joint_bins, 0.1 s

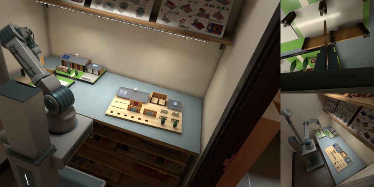R joints -81 53 -48 73 25 60 49, 478 496 166, 28 -6 -96, 19 98 -1, 3. Torso joints 546. Base. Camera -572 -520 854, 82 17 -55, 29 -94 15

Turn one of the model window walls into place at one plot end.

133 137 133 107 127 137 127 0 128 128 128 128
